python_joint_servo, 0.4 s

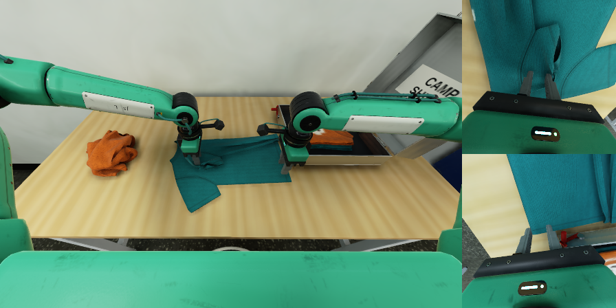R joints 98 48 -95 130 94 -87 -9, 428 -174 63, 0 0 -100, 100 0 0, 31. L joints 111 34 -117 118 -81 69 -11, 487 125 30, 0 0 -100, -100 -2 0, 26. Torso joints 494. Base. Head 0 50. Camera 132 0 480, 64 0 -77, 0 -100 0
right.servo_j([1.709, 0.841, -1.666, 2.266, 1.645, -1.522, -0.153])
right.gripper.move(0.031)
left.servo_j([1.940, 0.597, -2.043, 2.061, -1.418, 1.207, -0.192])
left.gripper.move(0.026)
torso.move(0.494)
base.move(0.000, 0.000, 0.000)
head.move(0.002, 0.874)

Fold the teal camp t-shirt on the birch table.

left.servo_j([1.986, 0.617, -2.009, 2.118, -1.375, 1.243, -0.161])
left.gripper.move(0.030)
